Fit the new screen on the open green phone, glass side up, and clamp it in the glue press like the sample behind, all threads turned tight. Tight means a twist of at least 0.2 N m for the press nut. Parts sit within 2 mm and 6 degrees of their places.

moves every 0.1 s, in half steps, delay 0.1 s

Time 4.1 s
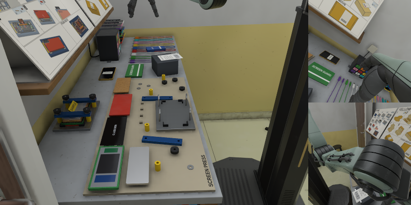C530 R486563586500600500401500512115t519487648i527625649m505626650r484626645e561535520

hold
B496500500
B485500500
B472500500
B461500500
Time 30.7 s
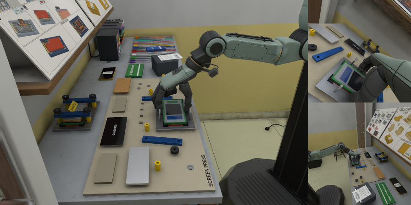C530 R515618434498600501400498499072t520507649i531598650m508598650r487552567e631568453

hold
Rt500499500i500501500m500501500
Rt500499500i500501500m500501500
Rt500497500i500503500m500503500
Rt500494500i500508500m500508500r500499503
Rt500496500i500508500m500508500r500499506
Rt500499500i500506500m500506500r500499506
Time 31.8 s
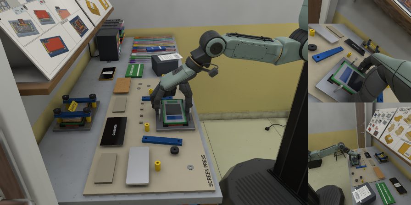C530 R515618434498600501400498499086t520503649i531608650m508608650r487549578e631568453

Rr500499502
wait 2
R498484499t500504500i500497500m500496500
R495466496t500503500i500499500m500499500
R480452490t500511500i499495500m500495499r500500498
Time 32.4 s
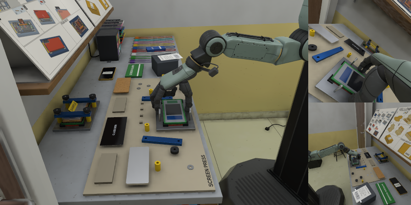C530 R514615434498600501400498499083t520505649i531607650m508607650r487548580e630568453

R461448484t500502500i500498500m500498500r500500499
R437456474501502498500t500505500i500497500m500497500
R421468465499502497500t500498500m500500501r500500501
R414478461498502499500
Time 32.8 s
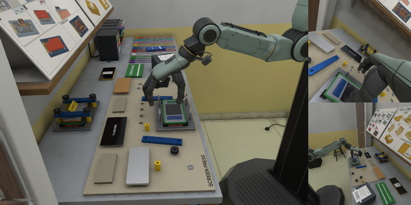C530 R504605430498600501400498499074t520511649i531604650m508604650r487548579e615567450

R414486461
R414492461500502500500
R412496460
R414504461497502501500
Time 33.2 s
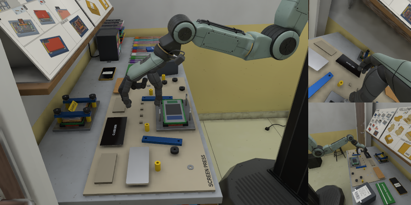C530 R487603422499600501400499501075t520509649i531604650m508604650r487548580e599563445

R417514464
R432526470499502502500
R450536478
R473538487
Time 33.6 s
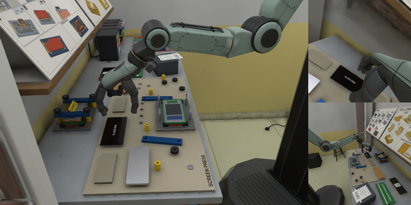C530 R467607413500600500400500502076t520509649i531603650m508604650r487548580e580553439

R489532495
R498520499
hold
hold
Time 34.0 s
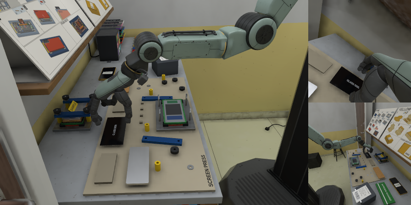C530 R465612412499600500400499502076t520509649i531603650m508604650r487548580e578552438

R502514501
R502524501
R500528500
R500526500
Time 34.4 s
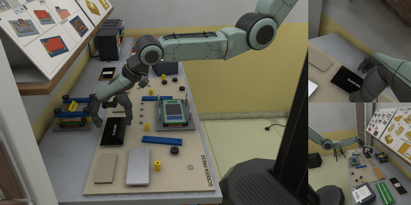C530 R465615412499600500400499502076t520509649i531603650m508604650r487548580e579552438

R500522500
R500514500
R500506500
hold
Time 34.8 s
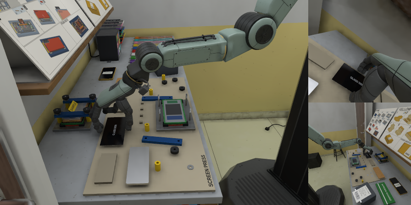C530 R465620412499600500400499502076t520509649i531603650m508604650r487548580e578552438

hold
Rt500503500i500497500m500496500
Rt500507500i500493500m500493500
Rt500510500i500490500m500490500
Rt500511500i500489500m500489500
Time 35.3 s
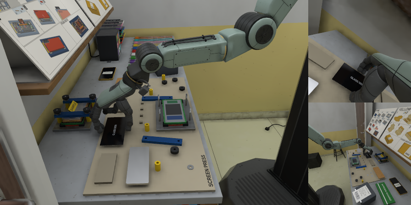C530 R465620412499600500400499502067t520513649i531599650m508599650r487548580e578552438

Rt500499500i500498500m500499500
Rt500504500m500499499r500500499
Rt500508499i500497499m500496498r500500497
Rt500509499m500494499r500500496
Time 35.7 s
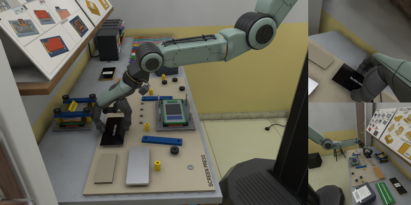C530 R465620412499600500400499502059t520517649i531594650m508595650r487548579e578552438

Rt500509499i500495500
Rt501509499i499496500m500493499r500500497
Rt501509499i499495500m500493499r500500497
Rt501510499m500492499r500500497
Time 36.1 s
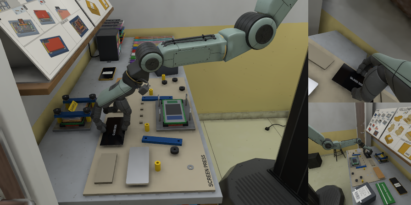C530 R465620412499600500400499502051t520522648i531590650m508594650r487548575e578552438

Rt501511498i500495499r500501497
R502504501t501512498i500494499m500492498r500501497
Rt501513498m500491498r500501497
R502502501
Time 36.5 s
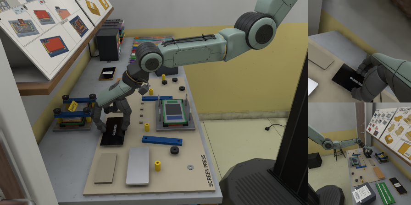C530 R464619412499600500400499502050t520522648i531590650m509593650r487549571e578552438

Rr500501498
hold
R502500501
Rr500501499
R500498500
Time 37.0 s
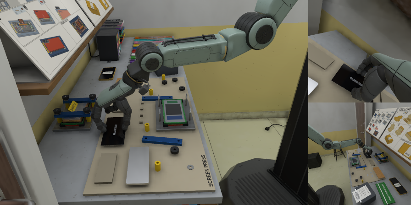C530 R465619412499600500400499502050t519522648i531589650m509593650r487551568e578552438

hold
R500496500
R500492500
R500488500
R500484500
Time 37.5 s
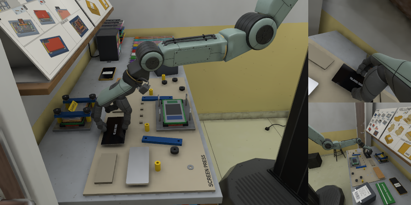C530 R465618412499600500400499502050t519522648i531589650m509593650r487551568e579552438

R500482500
R500482500
R500486500
hold
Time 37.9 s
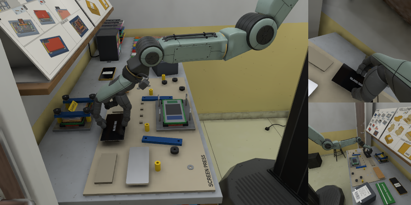C530 R465614412499600500400499502050t519522648i531589650m509593650r487551568e579552439

hold
hold
R511488505
R527478513
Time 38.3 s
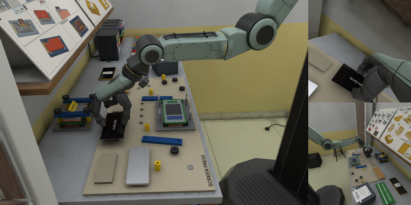C530 R466613412499600500400499502050t519522648i531589650m509593650r487551568e580553439

R550472522
R568466530
R581466536503502499500
R587468538
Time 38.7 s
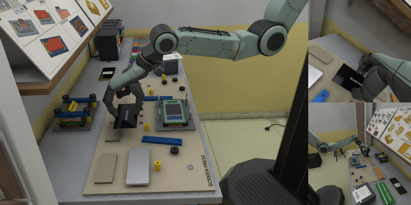C530 R480606419498600500400498503050t519522648i531589650m509593650r487551568e594560443

R589468538
R591470539
R592478539
R592490541503500499500
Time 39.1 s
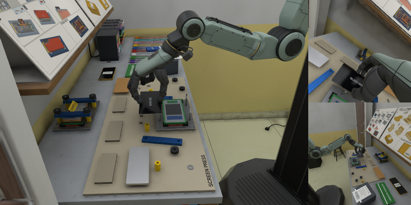C530 R497600426498600501400498503050t519522648i531589650m509593650r487551568e607565447

R579516535
R561540527
R539552516
R520552508
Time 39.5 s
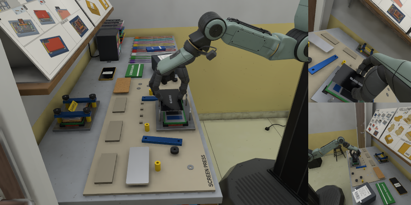C530 R513605434498600502400498503050t519522648i531589650m509593650r487551568e625568452

R508542502
R502530501
R502516501
hold
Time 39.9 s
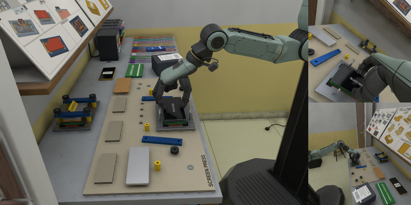C530 R515613434499600502400499503050t519522648i531589650m509593650r487551568e630568453

hold
hold
R500500500504500499500
R499500502508500496500
R499502502
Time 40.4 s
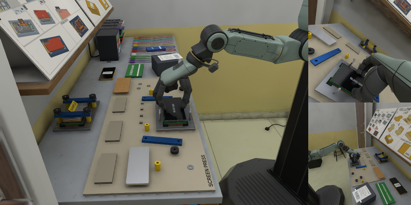C530 R515613434499600503400499503050t519522648i531589650m509593650r487551568e630568453

R500506500
R502506501
R500504500
R499502497
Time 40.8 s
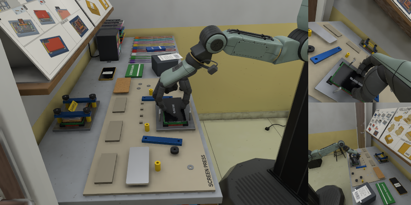C530 R515614435501600505400500503050t519522648i531589650m509593650r487551568e629568452

R497500497
R497500497
R499500497501500503500
R501500498
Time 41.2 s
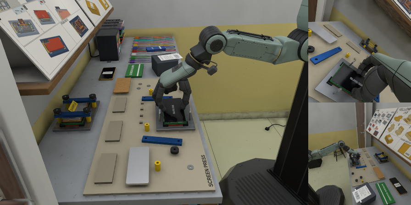C530 R515615434501600505400500503050t519521648i531589650m509593650r487551568e628568452

R503502499499500502500
hold
hold
hold
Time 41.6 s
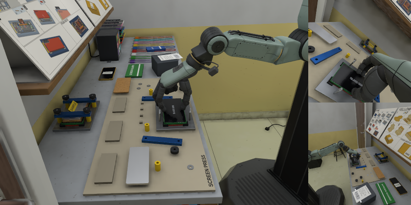C530 R515615434499600505400499503050t519521648i531589650m509592650r487551568e630568453

R500500500500500500500t501512498i499496499m499493498
Rt501505500i500501500m499497499r500498505
Rt500497500i500505500m499502499r500499506
Rt500495500i500507500m500504500r500497509
Rt500494500m500504500r500498508
Rr500499506
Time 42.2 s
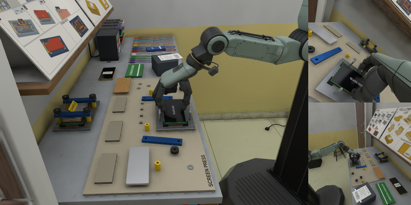C530 R515615434499600505400499503057t519519648i531594650m508595650r487549576e630568453

hold
hold
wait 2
R502500501497500501500
R506500500496500501500
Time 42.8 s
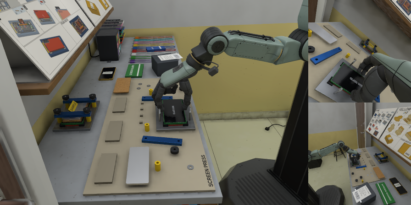C530 R515615434499600505400499503061t519516649i530596650m508597650r487548580e630568453

R508500500496500501500
R506500502
R496500501498500499500
R484500499
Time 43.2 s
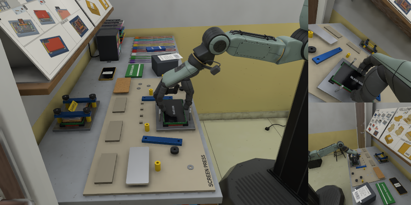C530 R516615434498600502400498503062t519516649i530596650m508597650r487548580e631568453

R481500500
R489500501
R500500500t500501500
R508496500
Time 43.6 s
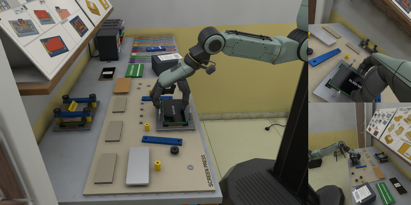C530 R513615434499600502400499503063t519515649i530596650m508597650r487548580e628568452

R509496499
hold
hold
R500500500
hold
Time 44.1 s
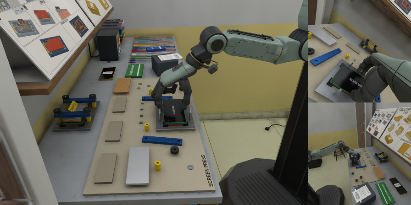C530 R514615434499600502400499503061t519516649i530596650m508597650r487548580e630568453

R499492504t500496500i500504500m500503500
R493476508t500493500i500507500m500507500
R480470525t500493500i500507500
R460476548
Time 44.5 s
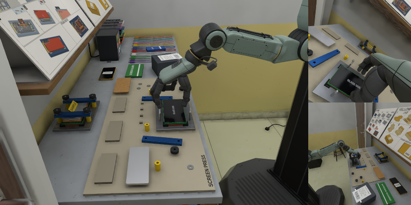C530 R512610437498600502400498503072t519511649i530602650m508602650r487548580e628568452

R444484566
R436492577500498500500
R435498582
R435502582
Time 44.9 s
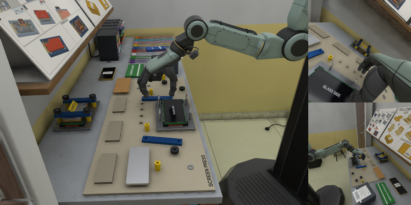C530 R499608453499600501400499502075t519509649i530603650m508603650r487548580e615567454

R433502580499498502500
R433502580
R433502580
R435502580501498503500
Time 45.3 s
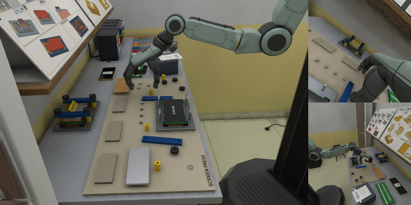C530 R486609469499600500400499501075t519509649i530603650m508603650r487548580e603564458

R435502580
R433504580499500502500
R437506575
R443506568501498503500
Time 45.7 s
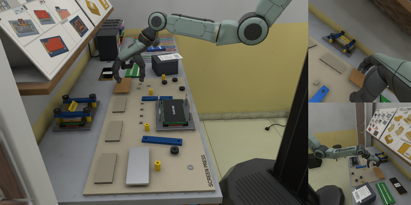C530 R469610489498600499400498500075t519509649i530603650m508603650r487548580e583554469

R456508553
R470512535
R484512518
hold
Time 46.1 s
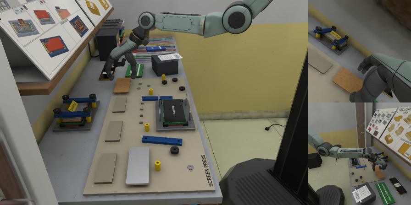C530 R462612498498600500400498499075t519509649i530603650m508603650r487548580e575548474

hold
R501500498500500500500
hold
hold
R501514498
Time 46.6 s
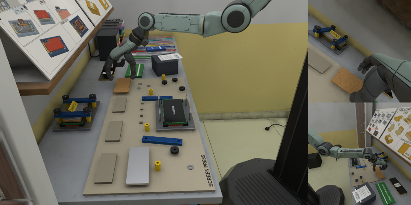C530 R462612498497600500400497499075t519509649i530603650m508603650r487548580e574548474

R501528498
R499532497
R498530499
R500524500
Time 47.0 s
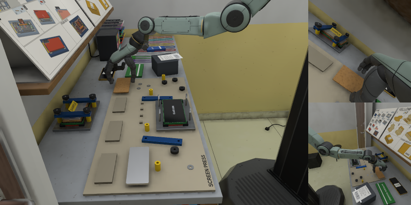C530 R462617498498600500400498499075t519509649i530603650m508603650r487548580e573547474

R502516501
hold
R500502500
hold
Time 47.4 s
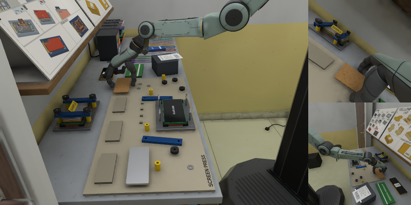C530 R462621498498600500400498499075t519509649i530603650m508603650r487548580e573546475

hold
Rt501503500i500497500m500498500
Rt500507500i500494500m500495500
hold
Ri500494500m500495500
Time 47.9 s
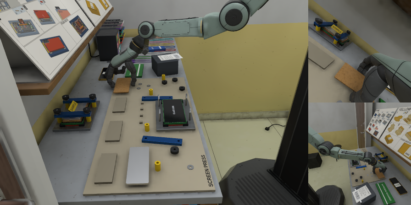C530 R462621498498600500400498499070t519511648i530599650m508600650r487548580e572546475

Rt500505500i500495500m500495500
Ri500495500m500495500
Rt501500500i500500501m500495500
Rt501502500i500500501m500499500
Rt501506500i500498500m500499500r500500498
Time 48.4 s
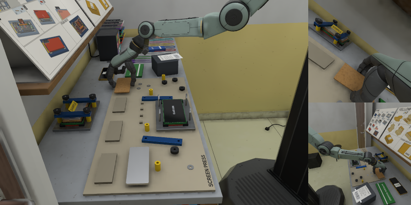C530 R462621498498600500400498499064t519512649i531595650m508595650r487548580e572546475

Rt501511500i500495499m500497499r500500496
Rt501512499m500496499
Rt501513499i500495499m500495499r500500496
Rr500500497
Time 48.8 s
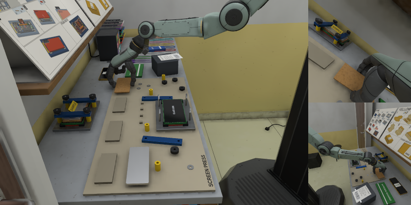C530 R462621498498600500400498499062t519513649i531594650m508594650r487548576e572546475

Rr500500497
Rr500500497
R500500500
R501490498r500501497
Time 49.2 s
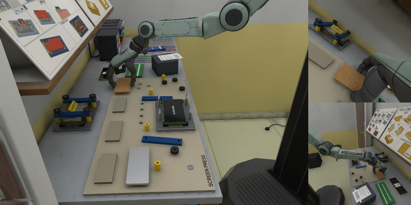C530 R462621498498600500400498499062t519514648i531594650m508594650r487549572e573546475

R501480496
R507468490m500495499r500501497
R519462479
R533462462r500501498
